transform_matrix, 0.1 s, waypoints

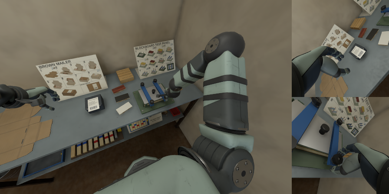R 475 -347 102, -1 0 -100, 87 -50 -1, 43, tips 13 12 104, 20 67 106, 5 67 105, -9 34 55. L 484 243 349, 0 0 -100, -99 17 0, 36, tips 12 -15 104, 20 -63 105, 6 -63 105, -8 -34 55. Base. Head -23 53. Camera 123 -28 694, 56 -24 -80, -39 -92 0
right matrix: 0.500 0.866 -0.010 0.475 0.866 -0.500 -0.004 -0.347 -0.008 -0.007 -1.000 0.102; gripper: 0.043; thumb: 0.013 0.012 0.104; index: 0.020 0.067 0.106; middle: 0.005 0.067 0.105; ring: -0.009 0.034 0.055
left matrix: -0.168 -0.986 0.005 0.484 -0.986 0.168 -0.002 0.243 0.001 -0.005 -1.000 0.349; gripper: 0.036; thumb: 0.012 -0.015 0.104; index: 0.020 -0.063 0.105; middle: 0.006 -0.063 0.105; ring: -0.008 -0.034 0.055
base: 0.000 0.000 0.000
head: -0.398 0.919

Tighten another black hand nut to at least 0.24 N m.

right matrix: 0.350 0.937 0.001 0.476 0.937 -0.350 0.001 -0.348 0.001 0.001 -1.000 0.103; thumb: 0.012 0.011 0.104; middle: 0.006 0.067 0.105; ring: -0.009 0.034 0.056
left matrix: -0.167 -0.986 0.005 0.483 -0.986 0.167 -0.001 0.241 0.000 -0.005 -1.000 0.349; gripper: 0.035; index: 0.019 -0.063 0.105; middle: 0.006 -0.064 0.105
head: -0.388 0.919
